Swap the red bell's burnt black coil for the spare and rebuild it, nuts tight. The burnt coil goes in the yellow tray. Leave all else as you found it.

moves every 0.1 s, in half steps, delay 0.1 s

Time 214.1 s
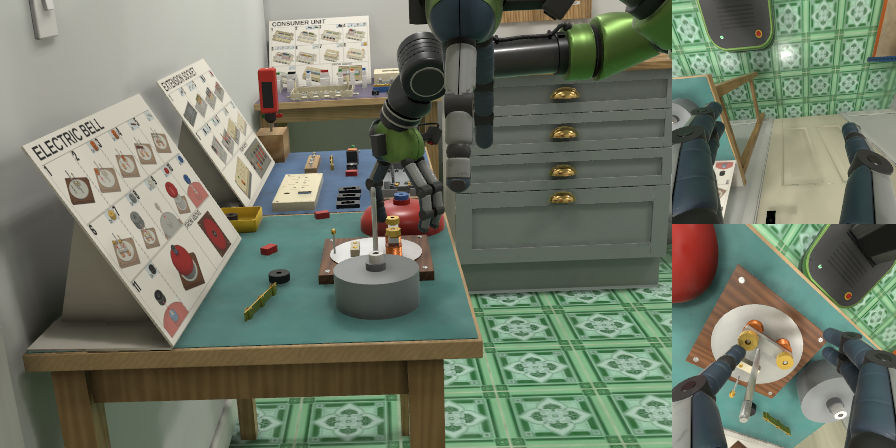C517 R521589542506600493565491424085t500448646i512550647m488550647e615519533 L524535409500600500478500402126t500575645i512426647m488426647e605519423

R555500498t500502500
R538500476t500505500
R511500462t500505500
R482500457t500504500
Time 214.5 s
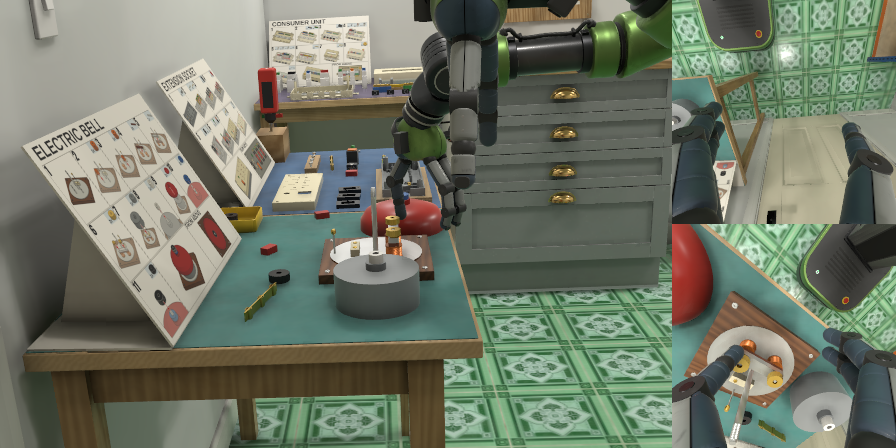C517 R529589544505600493565491424087t500446645i512550647m488550647e623519533 L525534410500600500478500402126t500575645i512426647m488426647e605519423

R459500464
R443498479
R448498502t500497500
R464498525t500494500
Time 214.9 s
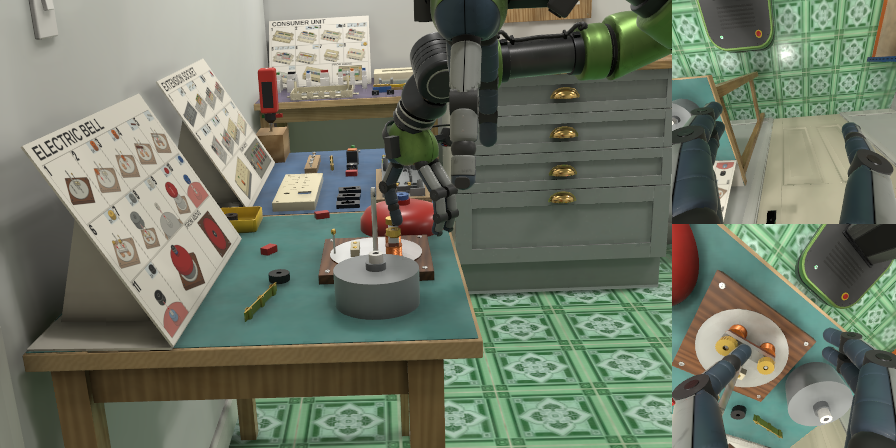C517 R524589538506600494564491424078t500456646i512550647m488550647e619519534 L525534409500600500478500402126t500575645i512426647m488426647e605519423

R487498539t500491500
R521500543
R544500536t500495499
R557500518
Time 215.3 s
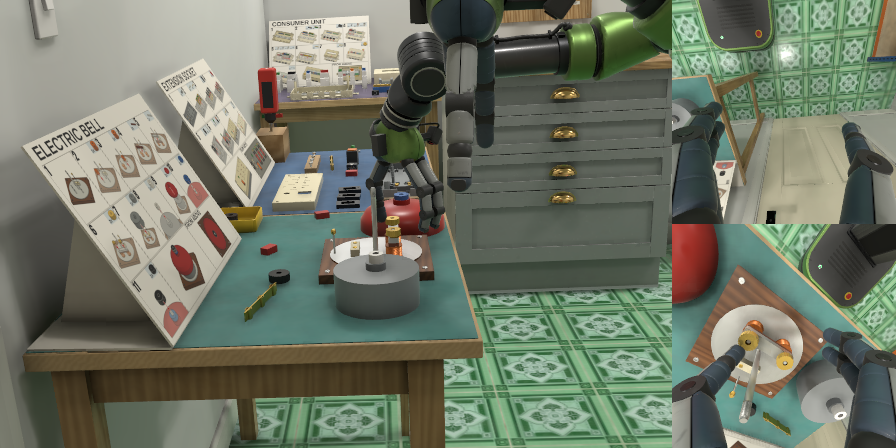C517 R522589543506600493565491424087t500446645i512550647m488550647e615519533 L525535409500600500478500402126t500575645i512426647m488426647e605519423

R555500504t500501500
R537500496t500504501
Rt500504501
hold
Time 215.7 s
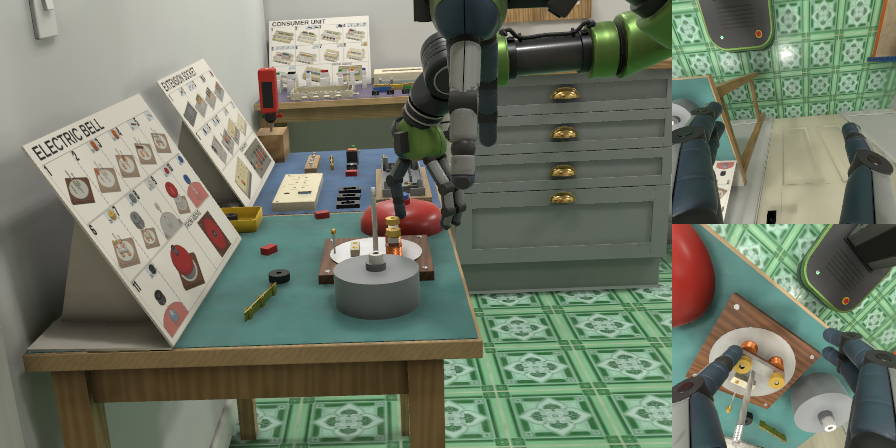C517 R529589544505600493565491424088t500446645i512550647m488550647e623519533 L525534410500600500478500402126t500575645i512426647m488426647e605519423

Rt500502500
hold
R504498499
R505498487
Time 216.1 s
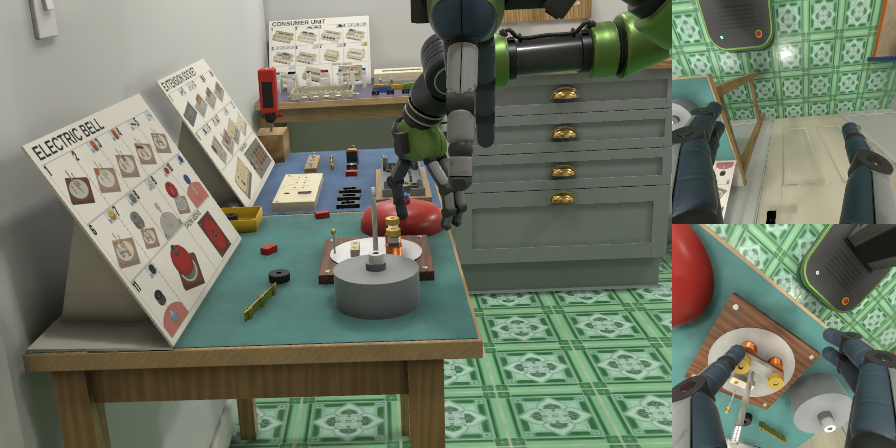C517 R529589544506600493565491424085t500448645i512550647m488550647e623519533 L525535410500600500478500402126t500575645i512426647m488426647e605519423

R501498472
R486498461
R468498462
R450498472
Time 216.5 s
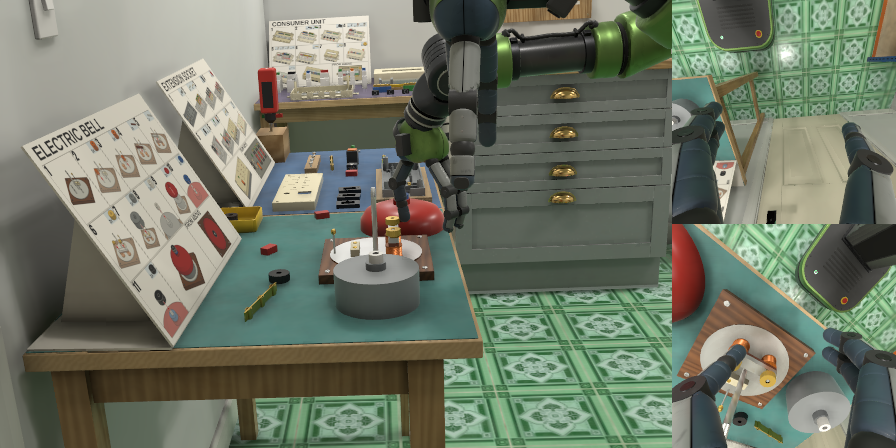C517 R530589541506600494564491424083t500450645i512550647m488550647e623519534 L525534410500600500478500402126t500575645i512426647m488426647e605519423

R442498491
R454500515t500494500
R472500534t500491500
R505500544
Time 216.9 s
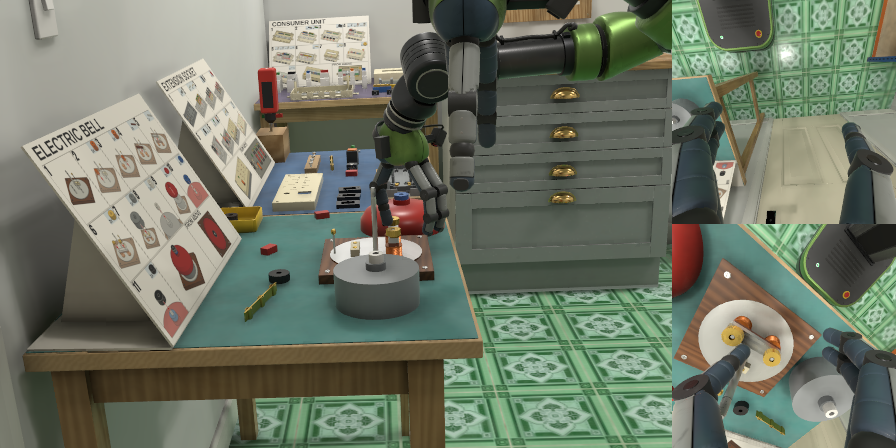C517 R522589538506600493564491424080t500453646i512550647m488550647e615519533 L525535409500600500478500402126t500575645i512426647m488426647e605519423

R535498541
R551498526t500500499
R559500508t500502500
R546500485t500504500
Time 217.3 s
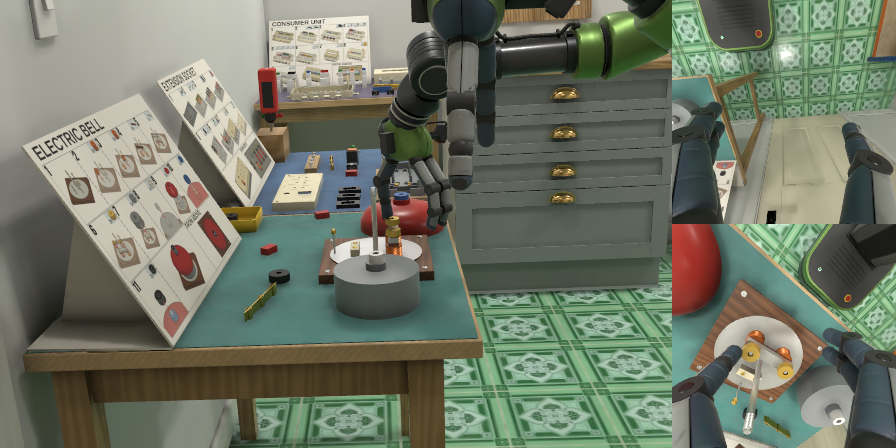C517 R525589545505600493565491424090t500444645i512550647m488550647e618519533 L525534410500600500478500402126t500575645i512426647m488426647e605519423

R528500469t500505501
R495500459
R465500459t500502500
R442498472
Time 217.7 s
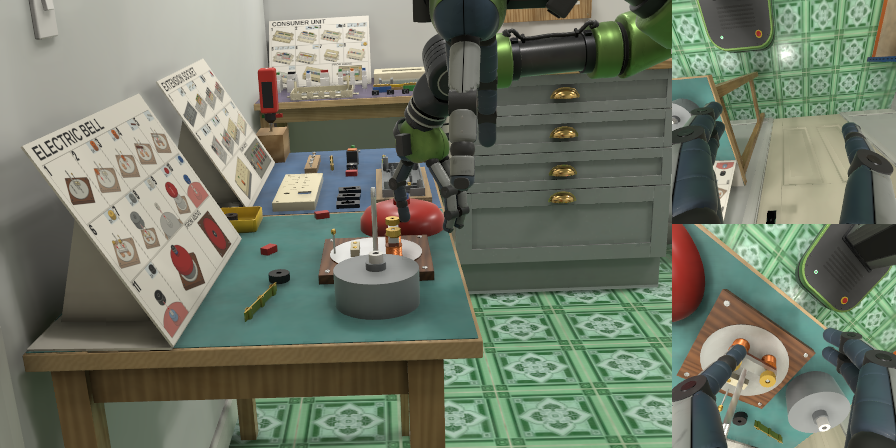C517 R530589541506600494564491424083t500450646i512550647m488550647e623519534 L525534410500600500478500402126t500575645i512426647m488426647e605519423

R431498493t500496500
R448498515t500494500
R476498533t500491500
R517500539t500497500
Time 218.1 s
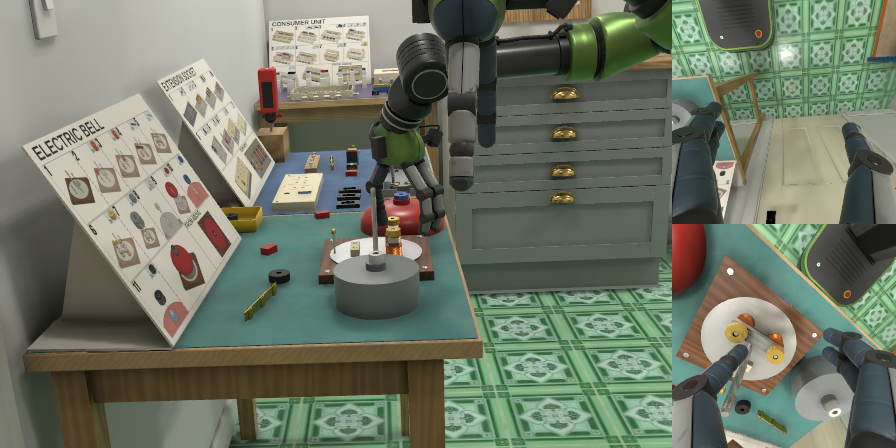C517 R520589539506600494565491424084t500450646i512550647m488550647e614519533 L525535409500600500478500402126t500575645i512426647m488426647e605519423

R546498542
R564498525t500501500
R572500507
R553502484t500505500
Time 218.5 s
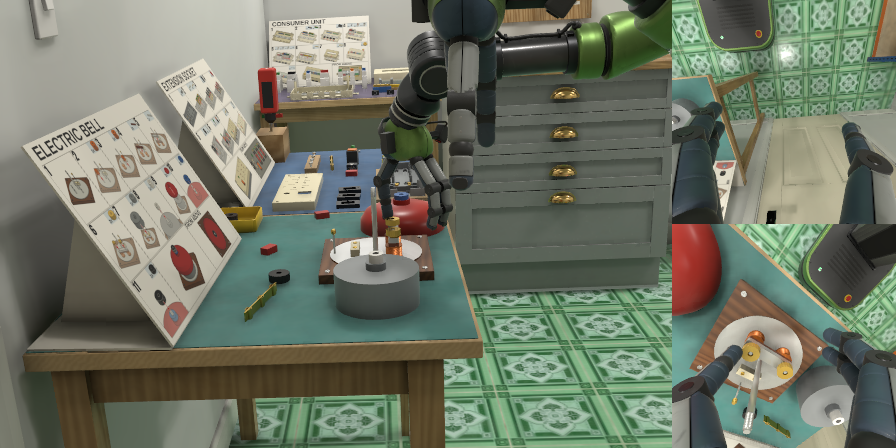C517 R524589545505600493565491424089t500444645i512550647m488550647e618519533 L525534410500600500478500402126t500575645i512426647m488426647e605519423

R524502470t500506500
R486500461t500502500
R458500460
R440498473t500499500
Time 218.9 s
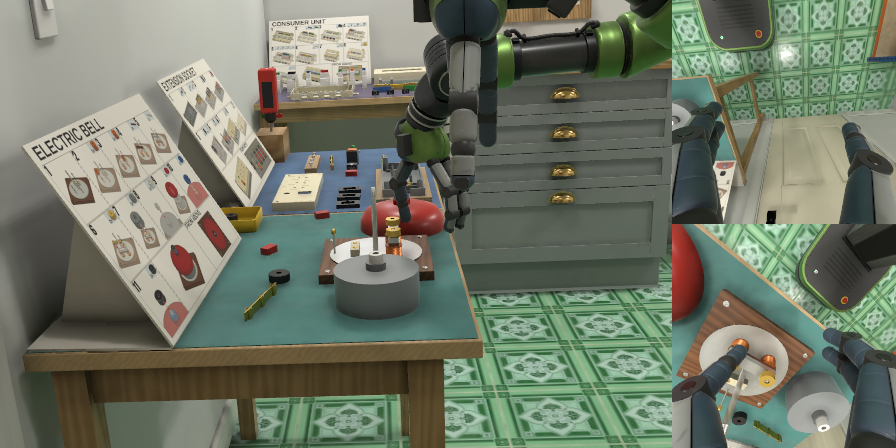C517 R530589541505600494565492424084t500449645i512550647m488550647e624519534 L525534410500600500478500402126t500575645i512426647m488426647e605519423

R431496493t500496500
R450498516t500493500
R476498533t500491500
R517500539t500497500
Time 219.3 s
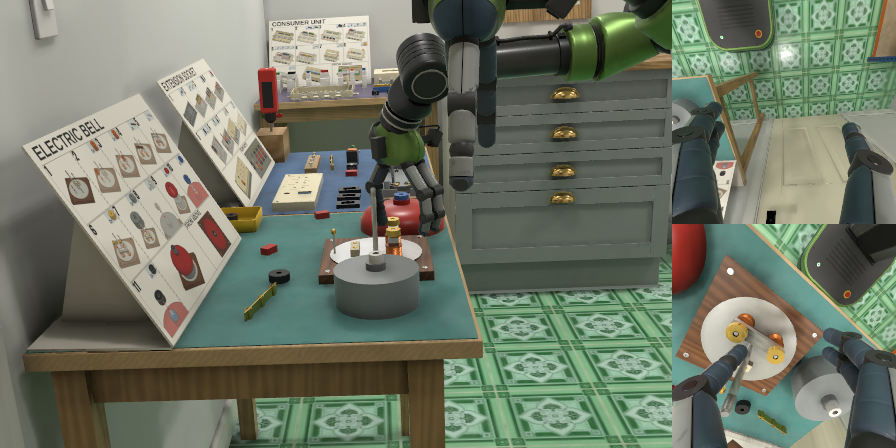C517 R520589539506600493565491424084t500449646i512550647m488550647e614519533 L525535409500600500478500402126t500575645i512426647m488426647e605519423

R545498540t500500499
R564498525t500501500
R572500507t500503500
R553502484t500505501
